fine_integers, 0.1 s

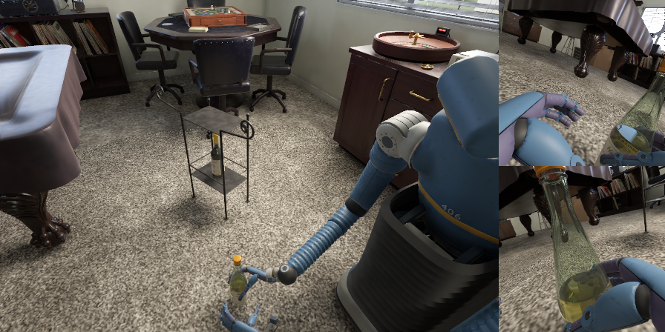R 684 -345 102, 86 13 -50, 21 -97 10, 70, tips 13 6 147, 23 89 142, 6 92 143, -11 95 138. L 698 -251 139, -31 -86 -41, -92 39 -11, 116, tips 15 25 140, 23 -108 142, 6 -108 142, -10 -108 137. Camera 906 259 1270, -34 -73 -60, -91 42 0
68365,-34539,10191,-26822,-3634,-15652,6968,1251,588,14696,2310,8900,14197,598,9213,14292,-1071,9527,13750,69810,-25136,13883,10954,-17869,8489,11620,1503,2451,13974,2305,-10834,14223,602,-10817,14206,-1049,-10843,13739

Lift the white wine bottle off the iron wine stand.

68240,-34606,9621,-26805,-3617,-15645,5455,1482,4113,14646,2095,6022,13786,590,7510,13981,-1006,8702,13737,69823,-25122,13838,10971,-17864,8478,11620,1516,2460,13960,2301,-10769,14172,604,-10856,14209,-1055,-10849,13747
